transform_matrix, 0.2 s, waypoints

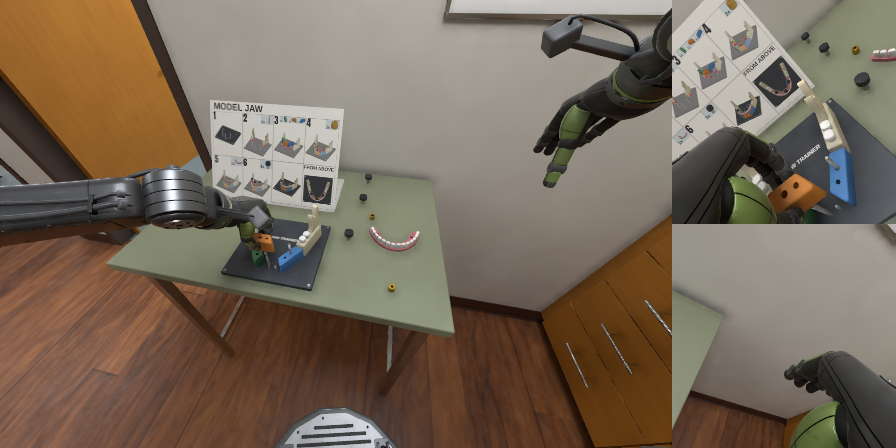R 440 -373 1156, 1 -1 -100, 87 -50 1, 96, tips 15 -12 123, 21 106 124, 4 106 125, -13 107 122, -28 104 102. L 453 145 975, 3 0 -100, -95 30 -3, 18, tips 16 -30 124, 23 -64 125, 6 -63 125, -10 -42 56, -22 -42 51. Base. Head -3 44. Camera 104 -5 1355, 72 -3 -70, -5 -100 0
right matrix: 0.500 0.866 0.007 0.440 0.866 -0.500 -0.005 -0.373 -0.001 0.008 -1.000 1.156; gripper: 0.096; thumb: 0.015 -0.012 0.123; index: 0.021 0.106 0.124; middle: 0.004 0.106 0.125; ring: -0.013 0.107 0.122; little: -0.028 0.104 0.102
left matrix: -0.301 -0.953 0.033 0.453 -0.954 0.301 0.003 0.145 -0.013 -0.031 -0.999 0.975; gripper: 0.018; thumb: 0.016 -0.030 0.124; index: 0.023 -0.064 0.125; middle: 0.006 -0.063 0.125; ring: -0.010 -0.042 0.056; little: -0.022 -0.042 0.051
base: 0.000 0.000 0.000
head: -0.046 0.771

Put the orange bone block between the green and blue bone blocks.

right matrix: 0.500 0.866 0.007 0.440 0.866 -0.500 -0.006 -0.373 -0.002 0.009 -1.000 1.156
left matrix: -0.301 -0.953 0.032 0.453 -0.953 0.302 0.003 0.145 -0.012 -0.030 -0.999 0.969; gripper: 0.004; thumb: 0.018 -0.055 0.115; index: 0.022 -0.052 0.121; middle: 0.005 -0.049 0.119; ring: -0.011 -0.043 0.056
